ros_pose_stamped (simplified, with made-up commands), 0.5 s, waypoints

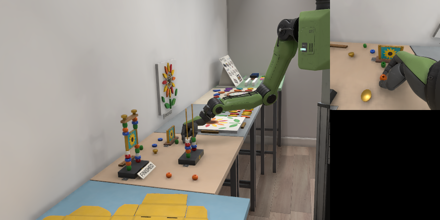R 552 -332 15, 42 28 -87, 56 -83 0, 10, tips 15 27 124, 16 60 125, 7 44 67, -10 41 58. Base. Camera 1198 1177 554, -33 -92 -22, -93 35 -6
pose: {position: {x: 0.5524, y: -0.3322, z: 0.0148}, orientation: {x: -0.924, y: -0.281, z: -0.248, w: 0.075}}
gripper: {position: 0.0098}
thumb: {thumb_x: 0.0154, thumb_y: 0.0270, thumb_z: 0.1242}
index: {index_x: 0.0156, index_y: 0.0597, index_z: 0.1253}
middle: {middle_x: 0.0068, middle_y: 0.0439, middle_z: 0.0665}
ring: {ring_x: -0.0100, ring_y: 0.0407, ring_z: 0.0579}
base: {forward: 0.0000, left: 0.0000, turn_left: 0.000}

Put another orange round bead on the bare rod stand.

pose: {position: {x: 0.5565, y: -0.3204, z: 0.0789}, orientation: {x: -0.927, y: -0.274, z: -0.247, w: 0.070}}
gripper: {position: 0.0000}
thumb: {thumb_x: 0.0154, thumb_y: 0.0368, thumb_z: 0.1216}
index: {index_x: 0.0168, index_y: 0.0512, index_z: 0.1225}
middle: {middle_x: 0.0068, middle_y: 0.0449, middle_z: 0.0634}
ring: {ring_x: -0.0100, ring_y: 0.0421, ring_z: 0.0562}
